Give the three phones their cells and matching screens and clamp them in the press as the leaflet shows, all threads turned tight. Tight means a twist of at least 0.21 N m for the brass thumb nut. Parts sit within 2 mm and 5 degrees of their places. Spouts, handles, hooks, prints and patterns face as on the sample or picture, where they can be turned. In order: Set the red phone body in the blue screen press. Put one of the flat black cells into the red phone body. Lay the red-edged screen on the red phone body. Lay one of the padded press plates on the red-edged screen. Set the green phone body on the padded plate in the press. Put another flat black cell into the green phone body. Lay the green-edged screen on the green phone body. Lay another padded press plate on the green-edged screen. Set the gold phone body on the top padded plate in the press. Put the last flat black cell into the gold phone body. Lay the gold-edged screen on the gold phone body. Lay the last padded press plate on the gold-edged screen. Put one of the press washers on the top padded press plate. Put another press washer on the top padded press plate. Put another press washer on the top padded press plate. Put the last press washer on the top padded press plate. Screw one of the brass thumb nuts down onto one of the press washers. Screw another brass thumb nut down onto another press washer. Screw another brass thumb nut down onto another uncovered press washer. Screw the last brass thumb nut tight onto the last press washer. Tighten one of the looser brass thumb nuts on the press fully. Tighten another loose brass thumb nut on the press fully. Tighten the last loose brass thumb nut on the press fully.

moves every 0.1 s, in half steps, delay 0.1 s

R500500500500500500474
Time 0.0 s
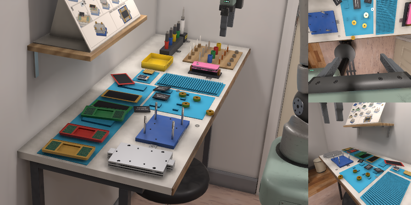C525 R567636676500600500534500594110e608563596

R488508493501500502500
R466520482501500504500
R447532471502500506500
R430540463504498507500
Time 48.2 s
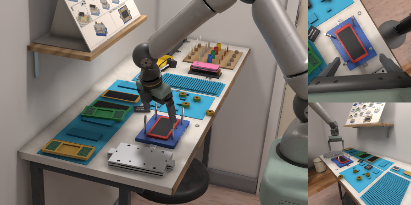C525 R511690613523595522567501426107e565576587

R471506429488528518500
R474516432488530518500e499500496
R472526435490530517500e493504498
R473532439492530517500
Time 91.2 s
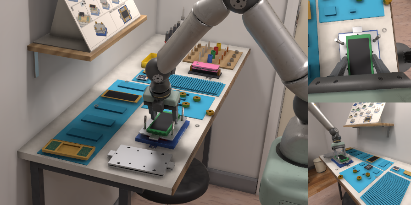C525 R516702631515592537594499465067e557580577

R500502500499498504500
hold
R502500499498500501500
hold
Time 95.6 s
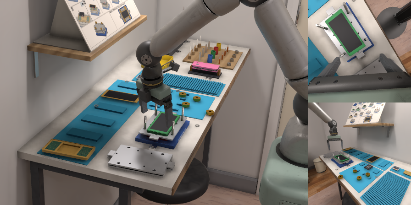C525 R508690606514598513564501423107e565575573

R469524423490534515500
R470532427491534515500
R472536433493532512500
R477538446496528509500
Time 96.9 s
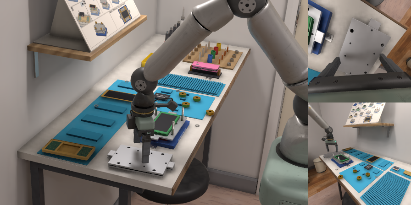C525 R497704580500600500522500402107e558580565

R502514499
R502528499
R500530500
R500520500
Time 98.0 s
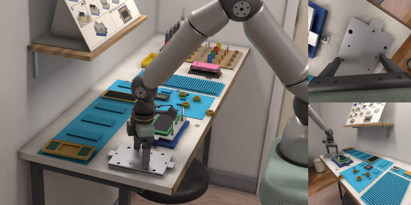C525 R497709580500600500522500402107e555582566

hold
hold
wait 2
R500486500500490500500
R500470500500478500500
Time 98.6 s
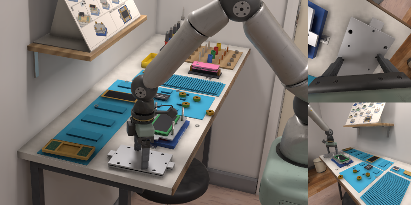C525 R497709580500600500521500402095e555582566

R501454502500470500500
R502446506500464500500
R507450517500462500500
R510458530500464500500
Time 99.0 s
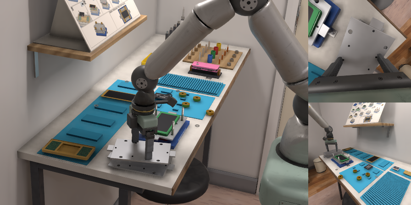C525 R498699581500600500546500411095e562577569

R515464542500464500500
R518470545500462500500
R519472549500462500500
R517474549500462500500
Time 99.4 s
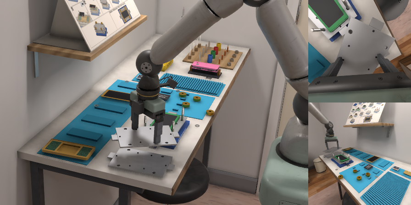C525 R501693589500600500566500425095e566574573

R519480549500462500500
R520484551500464500500
R518490553500464500500
R519496555500462500500
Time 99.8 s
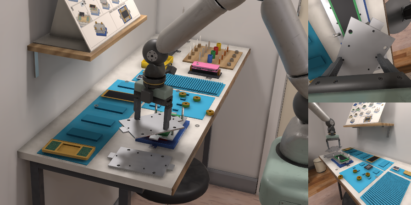C525 R505689600500600500585500448095e571571579

R521498555500462500500
R521498555500464500500
R521498555500464500500
R518500553500462500500
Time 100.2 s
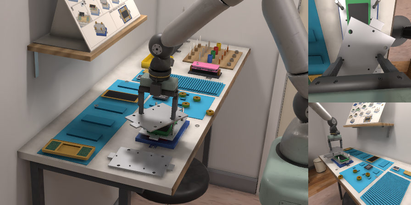C525 R509688612500600500597500474095e573571585

R518498553500462500500
R520498553500464500500
R518498545500470500500
R514500536500476500500
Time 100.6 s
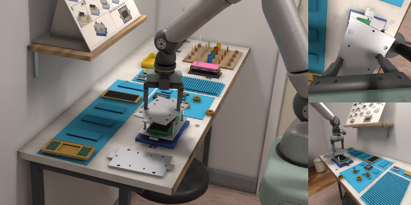C525 R514688624500600500600500503095e575571592

R508506523500484500500
R503512512500492500500
hold
R500502500
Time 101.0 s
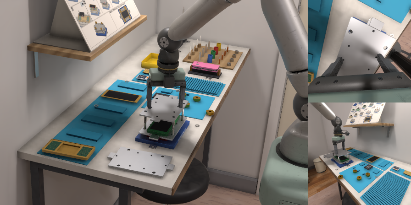C525 R516690629500600499599500516095e575572595

hold
hold
hold
R502506499
R501514498500498500500
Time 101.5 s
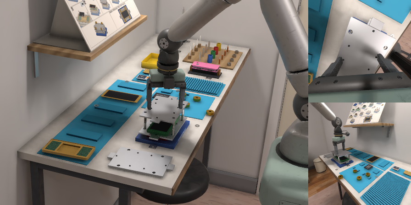C525 R516690629500600499599500516095e575572595

R500522500
R500526500500500500500
R500532500
R500532500
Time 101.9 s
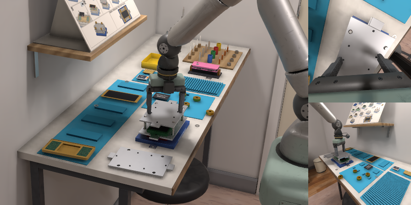C525 R516695629500600499599500517095e572574597

R500526500
R500516500
R500506500
hold
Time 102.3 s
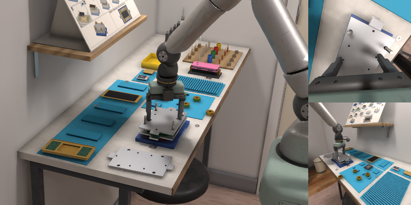C525 R516701629500600499599500517095e569576598

hold
R500502500500500500510
R500500500500500500507
hold
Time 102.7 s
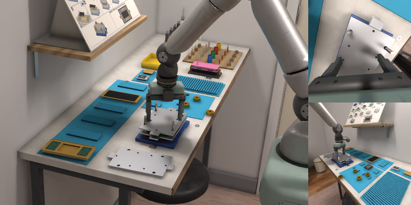C525 R516701629500600500599500517105e569577598

hold
R502486499500494500500
R500458500500486500500
R490436494502476501500e537478490
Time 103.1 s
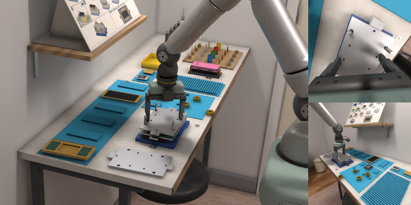C525 R516700629500600499598500518102e570576598

R475430484504468501500e531480484
R454444473507466502500
R427468457509466504500
R412484451512466505500
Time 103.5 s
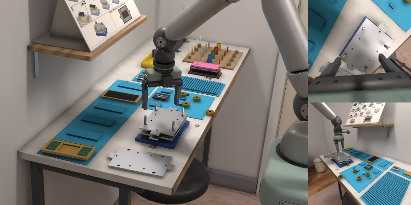C525 R510687626498600503592500539102e575572594

R410488447512466507500
R410488447513464509500
R410490449511464511500
R412502449511466511500
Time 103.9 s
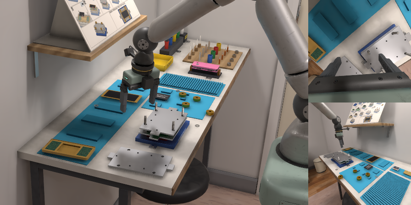C525 R490683615492599511578500562102e568575590

R414522448509466512500
R414536448509466510500
R414540450507466513500
R414542450507464513500
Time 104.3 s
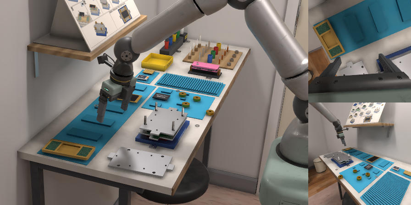C525 R471687603481597514559500581102e558581586

R417542452507466513500
R424540454506470513500
R438534461503474512500
R456530474502482508500
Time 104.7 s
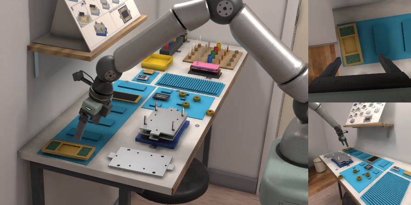C525 R453696592469594513536499593102e547591584

R476526486501490504500
R492518494
hold
hold
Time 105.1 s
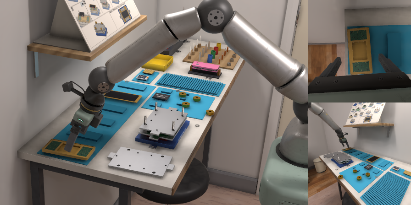C525 R446702589464593511528500596102e542597584

hold
hold
hold
R485512504501500502482
R472522510
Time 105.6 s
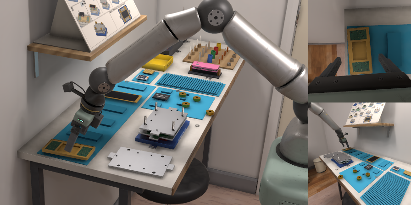C525 R446702589464593511528500596102e542597584

R470528510
R477522508498500501500
R485520504
R492516502
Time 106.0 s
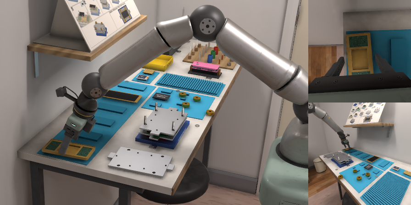C525 R440708591464593510528500596084e538603585

R498508499
R500502500
hold
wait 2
R500500500500500500481
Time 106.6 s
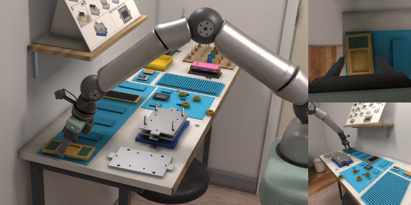C525 R440709591463593510528500596084e537605585

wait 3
R500500500500500500493
hold
hold
R509482496500490500500
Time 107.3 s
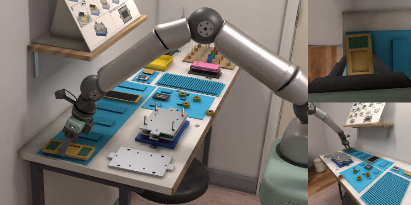C525 R440709591463593510528500596072e537605585

R521462492500480500500
R543452497500472500500
R561456503500464500500
R571462518500462500500
